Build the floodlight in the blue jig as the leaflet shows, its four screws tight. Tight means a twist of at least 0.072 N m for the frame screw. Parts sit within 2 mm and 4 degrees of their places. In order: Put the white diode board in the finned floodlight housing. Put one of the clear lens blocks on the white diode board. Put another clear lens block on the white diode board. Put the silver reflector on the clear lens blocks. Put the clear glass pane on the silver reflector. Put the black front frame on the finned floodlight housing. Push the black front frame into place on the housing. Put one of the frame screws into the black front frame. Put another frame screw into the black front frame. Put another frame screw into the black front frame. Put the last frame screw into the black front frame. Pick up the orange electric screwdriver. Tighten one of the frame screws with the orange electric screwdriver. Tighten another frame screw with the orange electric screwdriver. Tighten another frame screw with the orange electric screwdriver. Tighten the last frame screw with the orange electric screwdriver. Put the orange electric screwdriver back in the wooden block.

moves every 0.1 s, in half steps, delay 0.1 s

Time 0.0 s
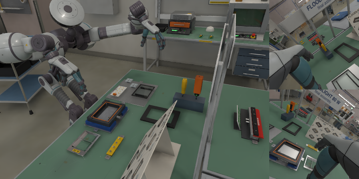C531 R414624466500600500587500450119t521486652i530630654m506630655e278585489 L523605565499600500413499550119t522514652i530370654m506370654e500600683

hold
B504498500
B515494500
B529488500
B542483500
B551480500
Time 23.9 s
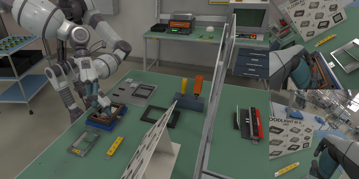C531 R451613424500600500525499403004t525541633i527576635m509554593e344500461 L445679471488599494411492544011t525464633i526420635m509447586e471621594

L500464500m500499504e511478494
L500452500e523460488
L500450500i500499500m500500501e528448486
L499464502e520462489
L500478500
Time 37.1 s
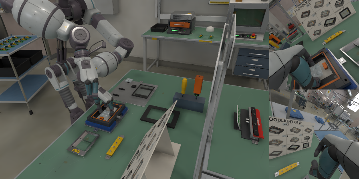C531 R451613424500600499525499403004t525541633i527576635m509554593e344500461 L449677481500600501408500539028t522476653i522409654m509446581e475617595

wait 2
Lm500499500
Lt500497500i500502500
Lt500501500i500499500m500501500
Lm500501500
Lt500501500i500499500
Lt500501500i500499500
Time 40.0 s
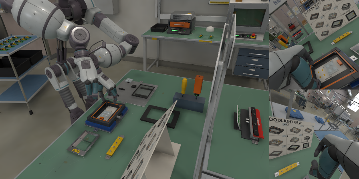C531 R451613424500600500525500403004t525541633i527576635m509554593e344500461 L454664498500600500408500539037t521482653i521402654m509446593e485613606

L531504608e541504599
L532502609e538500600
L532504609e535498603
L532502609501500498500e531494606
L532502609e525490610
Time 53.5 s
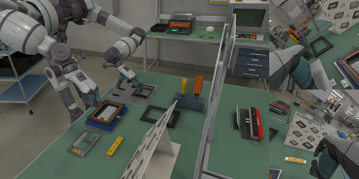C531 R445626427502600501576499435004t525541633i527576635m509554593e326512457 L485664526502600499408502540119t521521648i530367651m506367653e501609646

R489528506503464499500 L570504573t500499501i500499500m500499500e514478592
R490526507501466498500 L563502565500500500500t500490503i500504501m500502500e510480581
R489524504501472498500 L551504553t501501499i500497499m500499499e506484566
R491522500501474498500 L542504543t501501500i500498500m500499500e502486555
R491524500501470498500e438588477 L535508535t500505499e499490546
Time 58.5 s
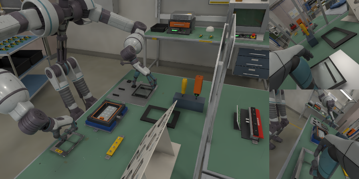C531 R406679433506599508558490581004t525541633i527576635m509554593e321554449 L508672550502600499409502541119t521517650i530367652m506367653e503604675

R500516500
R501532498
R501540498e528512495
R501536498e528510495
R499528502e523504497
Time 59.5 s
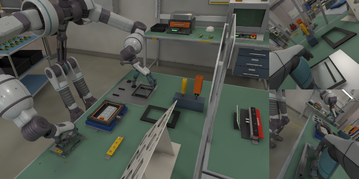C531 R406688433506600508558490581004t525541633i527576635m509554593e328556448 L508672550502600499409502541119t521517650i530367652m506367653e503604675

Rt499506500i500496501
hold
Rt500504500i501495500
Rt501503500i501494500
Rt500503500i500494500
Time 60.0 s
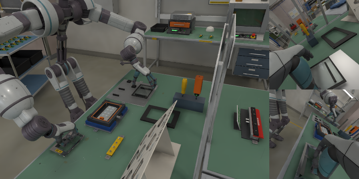C531 R406688433505600508558490581000t524546633i527572636m509554593e328556448 L508672550502600499409502541119t521517650i530367652m506367653e503604675

Rt500504500i500495500
Rt500500499i500499499
Rt501505497i501494496m500500498
Rt502513492i503487491m500500496
Rt503520488i504480487
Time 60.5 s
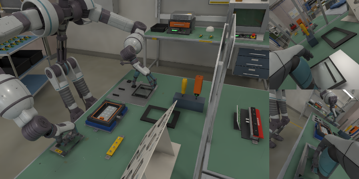C531 R406688433505600508558490581000t524549633i528566636m509554592e328556448 L508672550502600499409502541119t521517650i530367652m506367653e503604675

Rt504521487i505479486m500500496
Rm500500496
Rt504522486m500500496
Rm500500496
Rm500500496
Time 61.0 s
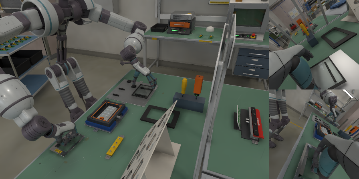C531 R406688433505600508558490581000t524549633i528566636m509555586e328556448 L508672550502600499409502541119t521517650i530367652m506367653e503604675

hold
R501496498m500500496
R501488498
R502470501
R503448503m500501499
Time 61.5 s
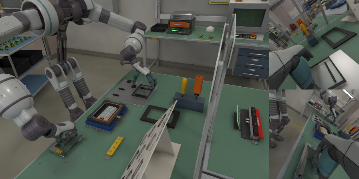C531 R406687433505600508558490581000t524549633i528566636m509555580e328556448 L508672550502600499409502541119t521517650i530367652m506367653e503604675

R508430512
R518420523
R533424539
R548438554502498501500
R559460568e521472498
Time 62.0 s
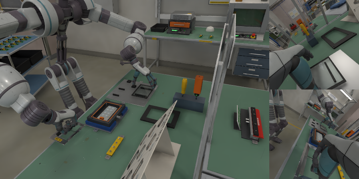C531 R410670438506600507559491581000t524549633i528566636m509556579e319549450 L508671550502600499409502541119t521517650i530367652m506367653e503604675

R570480579502498501500
R574492584501496498500
R572500585
R572498585501498498500
R572498585e570484496
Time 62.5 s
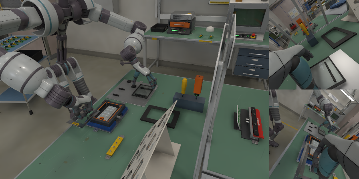C531 R428664459505600508557490582000t524549633i528566636m509556579e329543449 L508672550502600500409502541119t521517650i530367652m506367653e503604675

R574502585500498500500
R574506584500496500500
R567514576e560518498
R553522563e551526499
R535526544
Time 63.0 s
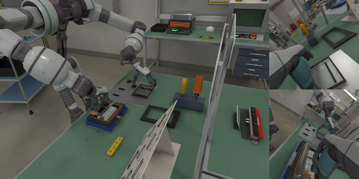C531 R447665481504600508555491583000t524549633i528566636m509556579e348541448 L508672550502600499409502541119t521517650i530367652m506367653e503604675

R519524522
R506524505
R500524500
R500516500
hold
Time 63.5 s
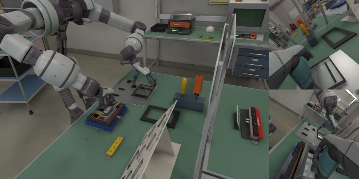C531 R452672487505600508555490583000t524549633i528566636m509556579e355546448 L508672550502600499409502541119t521517650i530367652m506367653e503604675

hold
hold
R498502499
R498504499500498500500
R501508498
R503508499
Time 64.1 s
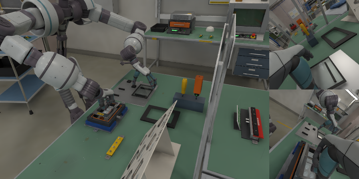C531 R452673487505600508554490583000t524549633i528566636m509556579e355547448 L508672550502600499409502541119t521517650i530367652m506367653e503604675

R500510500
R500508500497498501500
R498508499
R500508500
R500510500
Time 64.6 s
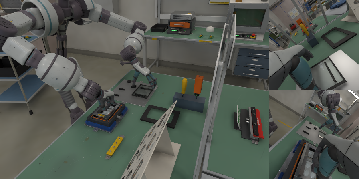C531 R452675487505600507553491584000t524549633i528566636m509556579e357548448 L508672550502600499409502541119t521517650i530367652m506367653e503604675

R500510500
R500508500
R500506500
R500504500
R500506500
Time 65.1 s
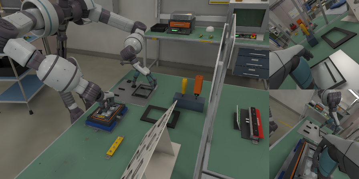C531 R452678487504600507553491584000t524549633i528566636m509556579e358549448 L508672550502600499409502541119t521517650i530367652m506367653e503604675

hold
R501504498
R501504498
R500506500
hold
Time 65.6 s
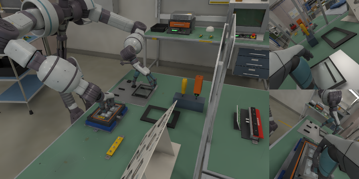C531 R452679486505600507553491584000t524549633i528566636m509556579e358550448 L508672550502600499409502541119t521517650i530367652m506367653e503604675

R500500500
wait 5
Rt503517490i504484489
Rt501506497i501494497
Rt500499500i500501500
hold
Rt500498500
Rt500497500i499504500m500499504
Rt500494500i499507500m500500507
Rt500494500i499507500m500500507
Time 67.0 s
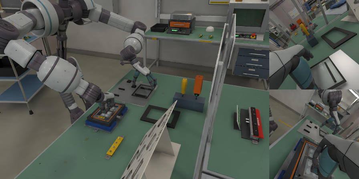C531 R452679486505600507553491584000t524547633i527568636m509555580e358550448 L508672550502600499409502541119t521517650i530367652m506367653e503604675

Rt500496500m500500508
Rt500499500i500502499m500500503
Rm500500503
Rm500500503
R500498500m500499504
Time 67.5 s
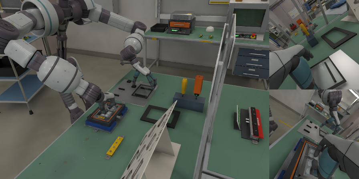C531 R452679486505600507553491584003t524542633i527575635m509555589e358550448 L508672550502600499409502541119t521517650i530367652m506367653e503604675

R500492500m500500502
R499482502m500500501
R499466502
R498452499
R498452499
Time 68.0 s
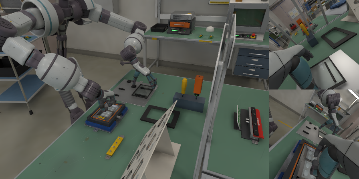C531 R452674487505600507553491584003t524542633i527575635m509554592e356548448 L508672550502600499409502541119t521517650i530367652m506367653e503605675

R500460500
R502478501
R500492500
R500500500
hold
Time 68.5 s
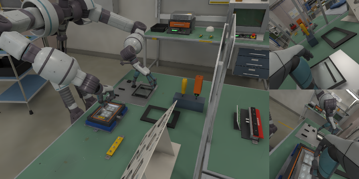C531 R452667487505600507553491584003t524542633i527575635m509554592e353543448 L508672550502600499409502541119t521517650i530367652m506367653e503605675

R501498498t501499500i500501500 L500502500
R501488492500504500500 L499518502
R505478485499510502500t500499500 L498534504
R509478471499518502500e490476502 L500544504
R510484458501526503500e488480501 L501544503
R512488448500532504500e478496499 L499538502
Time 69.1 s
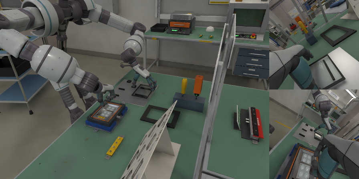C531 R453663483504600507559492580004t524541633i527576635m509554593e352540449 L508678551502600500409502541119t521517650i530367652m506367653e502607675

R512490444498536504500e472498499 L497528501t500498501i500503501m500502501
R514484445498536504500 L501508498t500495502i500506502m500505501
R513488447498536504500e488488501 Lt500492503i500509502m500508501
R516488446498536504500e488488501 Lt500490502i500510501m500510500
R515490443497536501500e490484502 Lt500498501i500502501m500506501
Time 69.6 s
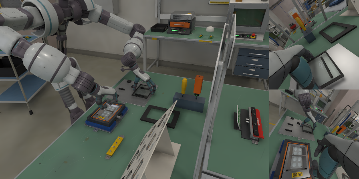C531 R456660469502600505582495558004t524541633i527576635m509554593e347538449 L508683551502600499409502541119t522513652i530373654m506372654e501610675

R515488443497536501500e497480503 Lt500501500i500503501m500501501
R514486445497536503500e500474504 Lt500495502i500506502m500501501
R512488444497538503500e508470506 L500502500t500489503i500509502m500503500
R516486444497538501500 Lt500487503
R516490446497536501500 Lt500487503i500508501m500503500
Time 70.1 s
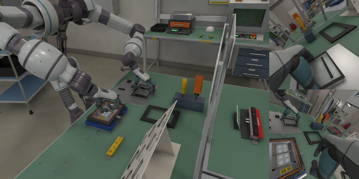C531 R460657454501600503596498527004t524541633i527576635m509554593e347533449 L508683551502600499409502541118t521514652i530376655m506375655e501609675

R516490446497536503500e540452513
R515488447497534503500e547450517 Lm500504500
R513490451497532503500 Lt501488503
R512488459497526501500
R505496474497518501500
